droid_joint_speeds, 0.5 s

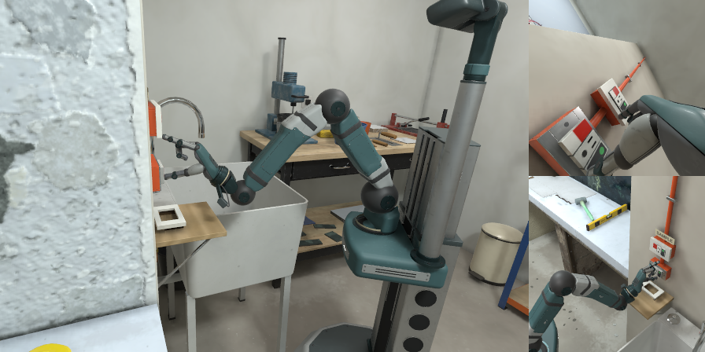R joints -20 29 114 -89 -2, 669 234 181, 95 32 -1, 0 3 100, 65, tips 20 -7 125, 15 102 125, 6 43 74. Torso joints 492. Base. Camera 289 1027 437, 14 -93 -33, -98 -16 6

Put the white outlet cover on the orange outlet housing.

[-0.02, -0.44, 0.39, 0.86, -0.17, 0.25, -0.013, 0.007, 0.004, 0.000, 0.000, 0.000, 0.000, 0.000, 0.000, 0.000, 0.000, 0.000, 0.001]
